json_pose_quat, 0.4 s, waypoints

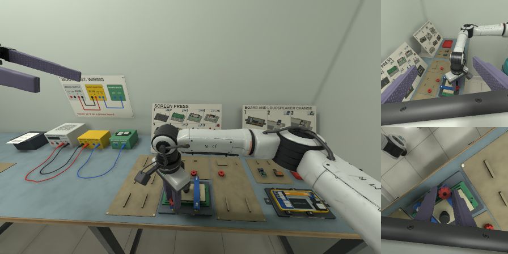R 435 12 67, 0 0 -100, 81 59 0, 34. L 462 217 471, 12 -92 -38, -99 -14 3, 128. Base. Camera 160 -12 507, 87 -12 -48, -13 -99 0
{"right": {"position": [0.435, 0.012, 0.067], "rotation": [0.001, 0.454, 0.891, 0.000], "gripper": 0.034}, "left": {"position": [0.462, 0.217, 0.471], "rotation": [0.374, 0.634, -0.539, 0.409], "gripper": 0.128}, "base": [0.000, 0.000, 0.000]}

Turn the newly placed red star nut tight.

{"right": {"position": [0.435, 0.013, 0.067], "rotation": [0.001, 0.023, 1.000, 0.002]}}
